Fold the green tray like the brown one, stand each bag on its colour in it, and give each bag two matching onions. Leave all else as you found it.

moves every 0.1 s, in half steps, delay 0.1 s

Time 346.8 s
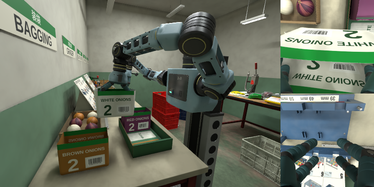C511 R467532504478597502533510406033t519476631i519525632m481524631r481476631e519510560 L476534393485599495592516535112t519578624i519423624m481422624r481577624e544471349

L640506565e543470496
L612506551
L577504535m500499499
L544504519
hold
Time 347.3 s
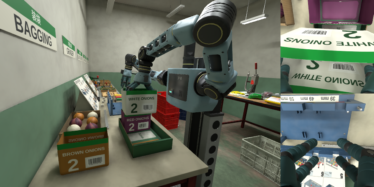C511 R467532504478597502533510406033t519476631i519525632m481524631r481476631e519510560 L502534405486599495592515536112t519578624i519423624m481422624r481577624e553465347

Lm500499500
hold
hold
L502524499
L502556499
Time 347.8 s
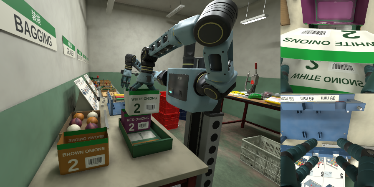C511 R467532504478597502533510406033t519476631i519525632m481524631r481476631e519510560 L504535406487599495592514536112t519578624i519423624m481422624r481577624e553465347

L502598499e466518509
L502628499e454524514
L504634499e449528519
L504624499e451530519
L504600499
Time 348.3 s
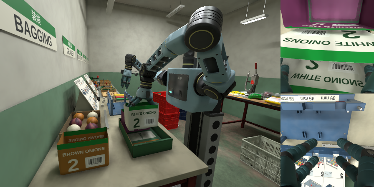C511 R467532504478597502533510406033t519476631i519525632m481524631r481476631e519510560 L504558406488599495592513536112t519578624i519423624m481422624r481577624e545470350

L504576499m500501500
L504546499
hold
Lm500499500
hold
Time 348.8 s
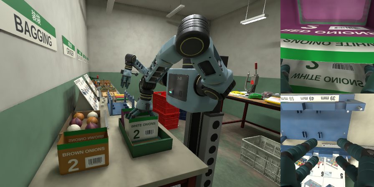C511 R467532504478597502533510406033t519476631i519525632m481524631r481476631e519510560 L504568406487599495592514536112t519578624i519423624m481423624r481577624e540473352

hold
L502496499t500487507i500511507m500512507r500488507
Lm500514507
L502492499t500487505i500512505m500514505r500488505
L502488499t500489501i500512502m500512502r500489502
L502472499t500494500i500510501m500507501r500493501
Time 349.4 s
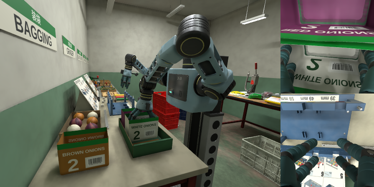C511 R467532504478597502533510406033t519476631i519525632m481524631r481476631e519510560 L504568406487599495592514536112t519565631i519433630m481434630r481567630e541473351

L502452499t500496500m500505500r500494500
L500416500t500497501i500505501m500506501r500495501
L501388498t500492501i500509502m500511502r500490502e546470484
L494374492t500499500i500501500m500501500r500499500
L485382479i500498499m500497499
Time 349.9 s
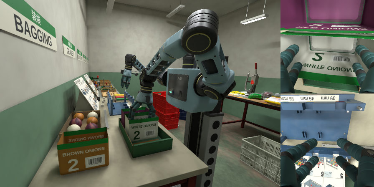C511 R467532504478597502533510406033t519476631i519525632m481524631r481476631e519510560 L504554406487599495592514536092t519554632i519446632m481447632r481554632e548468348

L459418455
L435456429
L409490403498502499500t500501500e496530472
L395510387e486536475
L387518378498504501500e479540479
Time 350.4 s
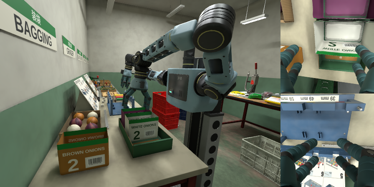C511 R467532504478597502533510406033t519476631i519525632m481524631r481476631e519510560 L494541397487599496592513536098t519557631i519443631m481443631r481557631e551470343

L386522376e471544485
L384524373e462546493
L384524373499502502500e456548502
L387524378499504502500e449550510
L393522386
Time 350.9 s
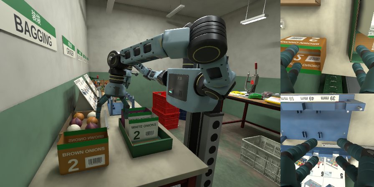C511 R467532504477597502533510406033t519476631i519525632m481524631r481476631e519510560 L471545373488599496593513534098t519557631i519443631m481443631r481557631e545479341

L414518407
L437512428497502503500
L463508456
hold
hold
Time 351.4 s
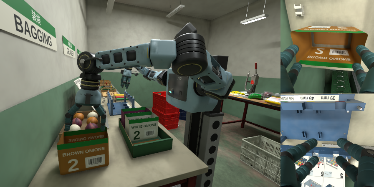C511 R467532504478597503533510406033t519476631i519525632m481524631r481476631e519510560 L454548356488599496594513532098t519557631i519443631m481443631r481557631e536487344

L501500498
hold
hold
L502518501499498502500
L501542502500496500500
L501574502500496500500e490526499
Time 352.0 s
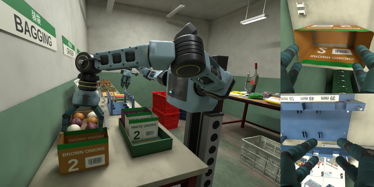C511 R467532504478597502533510406033t519476631i519525632m481524631r481476631e519510560 L453549355487599495594514532098t519557631i519443631m481443631r481557631e535488344

L502594501e485534500
L502594501
L502580501
L502550501
hold
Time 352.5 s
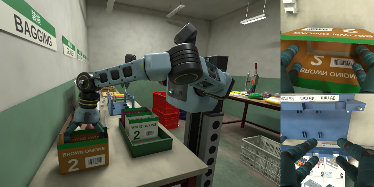C511 R467532504478597502533510406033t519476631i519525632m481524631r481476631e519510560 L452565355487599495593513534098t519557631i519443631m481443631r481557631e533494344

hold
L504500499
hold
hold
Lt500512498i500488498m500488498r500512498
Lt500521493i500479493m500479493r500521493
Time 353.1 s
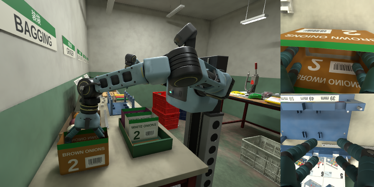C511 R467532504478597502533510406033t519476631i519525632m481524631r481476631e519510560 L453569355487599495593514534098t519557631i519443631m481443631r481557631e533495344

Lm500482493
hold
Lt500503498r500505497
hold
Li500499499
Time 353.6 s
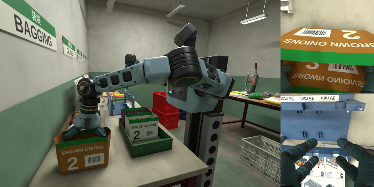C511 R467532504478597502533510406033t519476631i519525632m481524631r481476631e519510560 L453569355487599495593514534112t519578624i519423625m481423624r481577625e533495344

hold
L502488499
L502466499
L506430502
L513394504e518452501
L528366510e530438498
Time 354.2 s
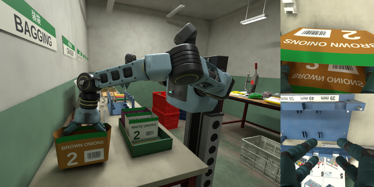C511 R467532504478597502533510406033t519476631i519525632m481524631r481476631e519510560 L453562355487599495593514534112t519578624i519423624m481423624r481577624e534494344

L544352515e543428496
L566362525
L591390539500498500500
L618428554
L638464569e590460461
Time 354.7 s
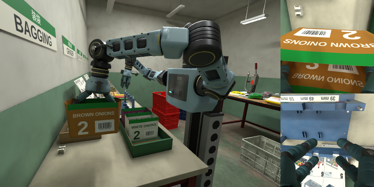C511 R467532504478597502533510406033t519476631i519525632m481524631r481476631e519510560 L464536360486599495593515534112t519578624i519423624m481423624r481577624e543480341

L653488577501498498500e592468464
L661500584i500499499e588476469
L662506582501498496500e582484474
L658508581501498496500i500498499e573488479
L640508569e558492485
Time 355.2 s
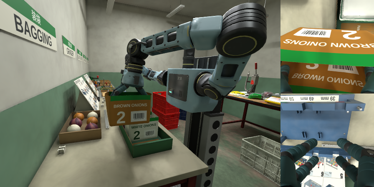C511 R467532504478597502533510406033t519476631i519525632m481524631r481476631e519510560 L494534375485599494592516535112t519578624i519422624m481423624r481577624e562474334

L613506555501498496500e545494490
L579504537e528496496
L544502521
hold
Li500500501
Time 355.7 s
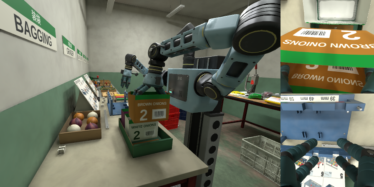C511 R467532504478597502533510406033t519476631i519525632m481524631r481476631e519510560 L512535384486599494592515536112t519578624i519421623m481423624r481577624e571472332

hold
hold
L504526499
L504556501i500500499
L502600499
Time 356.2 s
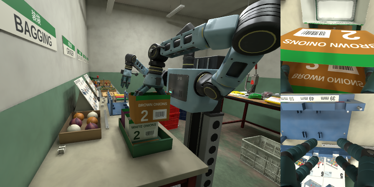C511 R467531504478597502533510406033t519476631i519525632m481524631r481476631e519510560 L512536385487599494592514536112t519578624i519422624m481423624r481578624e571472332

L502628499e458524494
L502634499502500501500e452532494
L504624501e451544490
L506600502e458546488
L506576502e466546488
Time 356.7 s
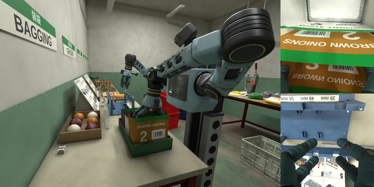C511 R467532504478597502533510406033t519476631i519525632m481524631r481476631e519510560 L512562385488599495592513537112t519578624i519422624m481423624r481578624e561480330

L504546499e479532492
hold
hold
L502502501
hold
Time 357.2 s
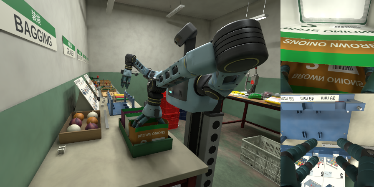C511 R467532504478597502533510406033t519476631i519525632m481524631r481476631e519510560 L513568385487599495592514536112t519578624i519422624m481423624r481578624e559484329

hold
R493502479501500498500t500488500i500512499m500512500r500488499 L502498499t500487507i500511507m500511507r500488507
R482506455t500483500i500517499m500518500r500483499 L502494499
R464510421500500494500r500485500 L502492499t500487505i500512506m500511506r500488506
R451514394498500491500i500509500 L501488498t500489502i500512503m500512503r500489503
R439518370497500489500 L501472498t500494500i500511501m500511501r500490501
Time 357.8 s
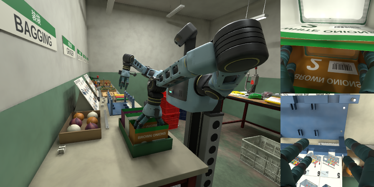C511 R463533497480598503533509406063t519460631i519539631m481539631r481461631e514505557 L513568385487599495592514536112t519564631i519433630m481433630r481566631e559484329

R433522356497500489500 L502448499t500495500i500506500m500506500r500495500
R431522347497500489500e403426372 L502408499t500499500
R431522343497500489500e410440358 L503378497t500495501i500506501m500505501r500495501
R431522343496500491500e419458348 L503366482t500499500i500501500m500501500r500499500
R429524342496500491500e427480340 L505374460498502499500r500499500
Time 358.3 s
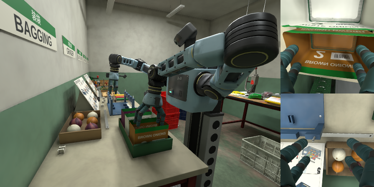C511 R449537468490599503533506406067t519459631i519542631m481542631r481459631e495489536 L512553384487599495592514537096t519556631i519444631m481443631r481557632e564481328

R429524342496500491500e438500330 L507404417496502499500
R430524345496500491500e451516324 L508436377494502498500t500501500
R434530352496500491500e466534322 L509460345492502500500
R442540367496500493500e480546330 L512474329490504499500
R459566403e487556371 L512478320490504499500
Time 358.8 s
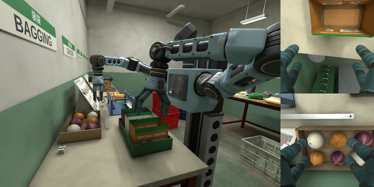C511 R434542438498600502533502406067t519459631i519542631m481542631r481459631e482488502 L513536364486599493593515535098t519557631i519443631m481443631r481557631e580485323

R474590438496500499500e493558417 L512478320488502499500
R487594473 L512480327488502499500
R494582492 L511480339488502499500
R500552500 L509484365490502497500
L509488396
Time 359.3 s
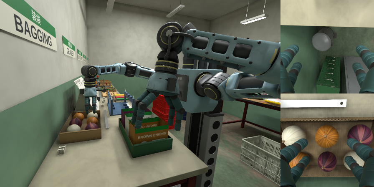C511 R429558427500600500533500406067t519459631i519542631m481542631r481459631e480498485 L514532329486598488593517531098t519557631i519443631m481443631r481557631e593499318

L508494436492500498500
R501500502500500500500 L505496468
hold
hold
hold
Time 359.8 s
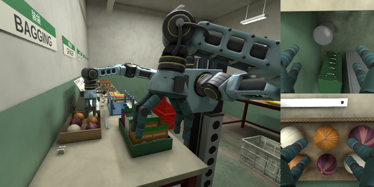C511 R429561427500600500533500406067t519459631i519542631m481542631r481459631e480500485 L515531318487598485594517531098t519557631i519443631m481443631r481557631e594501318

hold
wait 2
R501500504 L500498506
hold
hold
R501500504 L501498504
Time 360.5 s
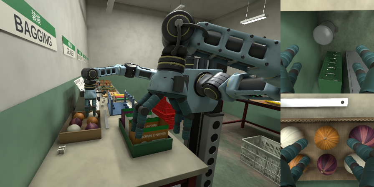C511 R429561427500600500533500406067t519459631i519542631m481542631r481459631e480500485 L515531318487598484594517531098t519557631i519443631m481443631r481557631e594501318

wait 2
R503518505
R505538505
R505560505
R503570505
R501566504
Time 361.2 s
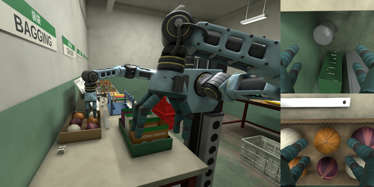C511 R429566427500600500533500406067t519459631i519542631m481542631r481459631e479502485 L515531318487598484594517531098t519557631i519443631m481443631r481557631e594501318

R501556502
R501536502e500514492
hold
hold
hold
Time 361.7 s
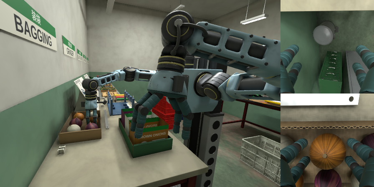C511 R429576428500600500533500406067t519459631i519542631m481542631r481459631e479507485 L515531318487598484594517531098t519557631i519443631m481443631r481557631e594501318

hold
Rt500505500i500495500m500495500r500505500
hold
Rt500505500m500495500
Rt500505500i500495500m500495500r500505500
Rt500505500i500495500m500495500r500505500
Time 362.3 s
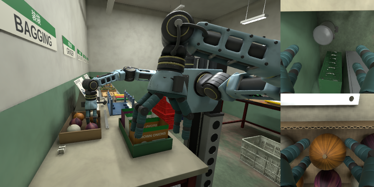C511 R429576428500600500533500406057t519464631i519537631m481537631r481463631e479506485 L515531318487598484594517531098t519557631i519443631m481443631r481557631e594501318

Rt500505500i500495500m500495500r500505500
Rt500499500i500500499m500500501r500505500
Rt500501500i500499500m500499500r500501500
Rt500505499i500492499m500492499r500506499
R503500503t500510499i500485498m500485498r500512498
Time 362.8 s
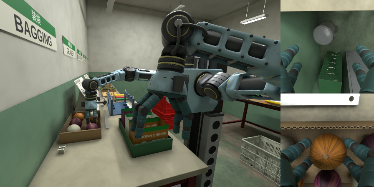C511 R429576428500600500533500406055t519466631i519536631m481536631r481467631e479506485 L515531318487598484594517531098t519557631i519443631m481443631r481557631e594501318

R503496503t500512498i500481496m500481496r500518496
R503476503
R501448502i500483497
R501406502
R503370503
R509348498500504500500e516434494
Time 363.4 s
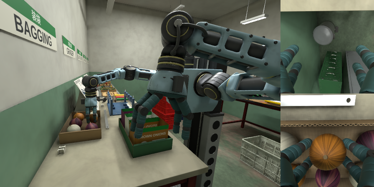C511 R429570428500600500533500406051t519467631i519534631m481533631r481468631e479504486 L515531318487598484594517531098t519557631i519443631m481443631r481557631e594501318

R523344492500510500500
R557372475498526501500
R593410458496544501500
R627454441493562502500e516448517
R649480430493576502500e519450506
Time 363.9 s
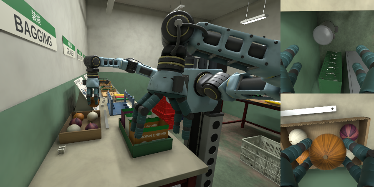C511 R436543424499600499522500402051t519467631i519534631m481533631r481468631e482490487 L515531318487598484594517531098t519557631i519443631m481443631r481557631e594501318

R663498424491584502500e523452492
R671504420491590502500e528454475
R673506420489592501500e532454459
R673504420489592501500e541452443
R671504420489592501500e551452429
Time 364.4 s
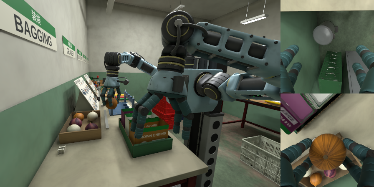C511 R467541408494600496466494406051t519467631i519534631m481533631r481468631e487480485 L515531318487598484594517531098t519557631i519443631m481443631r481557631e594501318

R671506420489590501500e562456416
R666506423491586502500e571462410
R656506428491580502500e576470409
R632506440493566502500e571478420
R601504454494550500500e557488437
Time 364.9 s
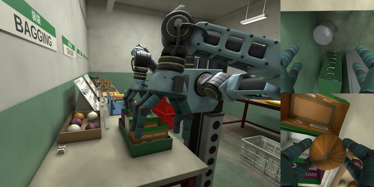C511 R500542391489599495419488443051t519467631i519534631m481533631r481468631e500471469 L515531318487598484594517531098t519557631i519443631m481443631r481557631e594501318

R564502473494530498500
hold
R513500499498506499500
hold
R501500502500500500500
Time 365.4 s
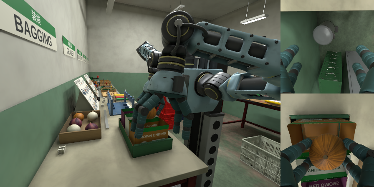C511 R513542385487599495408486463051t519467631i519534631m481533631r481468631e507469461 L515531318487598484594517531098t519557631i519443631m481443631r481557631e594501318

hold
R499508502
R496528501
R492554500
R492582498497500503500
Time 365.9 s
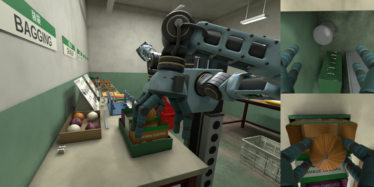C511 R512545385487599495408486464051t519467631i519534631m481533631r481468631e507470461 L515531318487598484594517531098t519557631i519443631m481443631r481557631e594501318

R492598500496500507500e500528471
R492604500495500511500e496534470
R488596499494500515500e492540471
R483584495490500520500e491542473
R481572494490500522500e493540475
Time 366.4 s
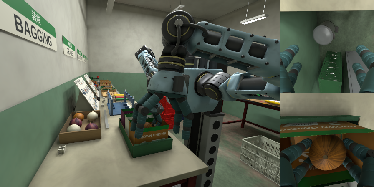C511 R510564384481598493409480464051t519467631i519534631m481533631r481468631e505476456 L515531318487598484594517531098t519557631i519443631m481443631r481557631e594501318

R481562494489500524500e494538477
R485546496493500519500e495532482
R492526498494498513500e497522489
Re499510496
hold
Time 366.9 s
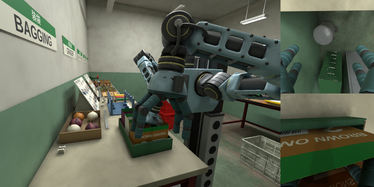C511 R506575382469594488412467465051t519467631i519534631m481533631r481468631e504483452 L515531318487598484594517531098t519557631i519443631m481443631r481557631e594501318

hold
R501498502
Rt499509499i500488499m500487498r500513498
R501498502499500502500t500503500i500496500m500496500r500504500
R499494502499500504500t500499500i500501500m500501500r500499500e496506501
R496490501495500511500t500497500i500503500m500503500r500497500e496504501
R494482500494500513500t500495500i500505500m500505500r500495500e495502503
